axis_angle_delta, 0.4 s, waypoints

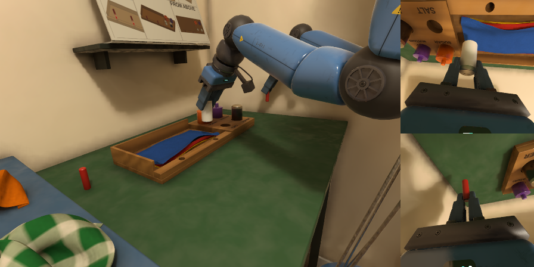R 498 -330 117, 52 -4 -85, 8 100 0, 13. L 555 14 122, 57 -12 -81, 20 98 0, 33. Base. Camera 170 531 249, 59 -74 -33, -79 -61 -6

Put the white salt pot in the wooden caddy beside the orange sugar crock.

right position: 0.0 0.0 0.0; rotation: 0.03 0.02 1.00 0.5; gripper: 0.8
left position: -1.1 -7.1 -1.1; rotation: -0.59 0.24 -0.77 0.4; gripper: 2.5
base: 0.0 0.0 0.0
